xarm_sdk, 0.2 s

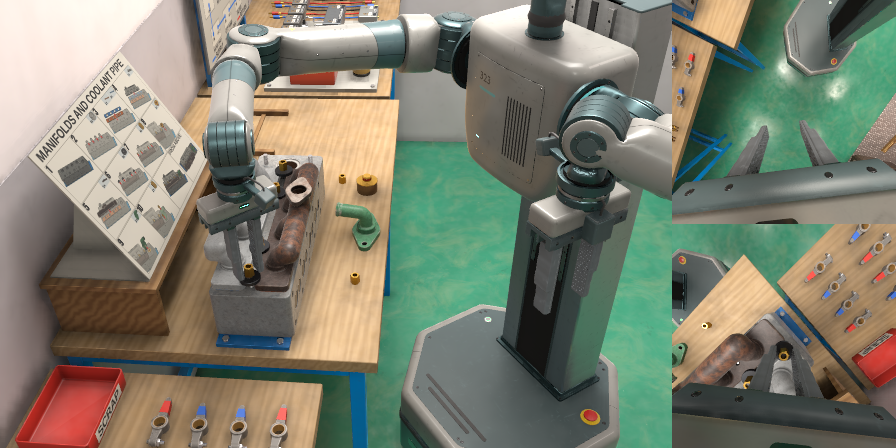R 661 -35 156, 0 -1 -100, 100 8 0, 28. L 354 404 288, 0 0 -100, -100 2 0, 58. Base. Camera 955 901 970, -36 -71 -60, -88 48 -4
right.set_servo_cartesian([661.0, -34.6, 156.1, -179.9, 0.4, 94.3])
right.set_gripper_position(188)
left.set_servo_cartesian([354.4, 403.7, 288.3, -179.9, -0.1, -90.9])
left.set_gripper_position(383)
base.move(0.0, 0.0, 0.0)

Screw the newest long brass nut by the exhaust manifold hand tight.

right.set_servo_cartesian([661.2, -34.8, 156.0, -179.9, 0.4, 132.3])
left.set_servo_cartesian([354.3, 403.8, 288.4, -179.9, -0.1, -90.9])
base.move(-0.1, 0.1, 0.0)
